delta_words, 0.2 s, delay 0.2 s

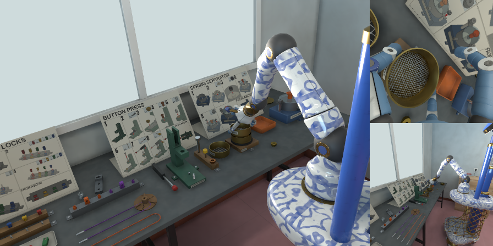R 185 719 1293, -26 72 64, 67 -34 66, 103, tips 0 -64 146, 45 26 147, -53 33 146. Base. Camera 828, -5 47 88, 99 11 0

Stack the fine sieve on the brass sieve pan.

R down 3 near 1 tipaway 4 tipleft 1 close 15t500506500i500500500m506493500 B500500500
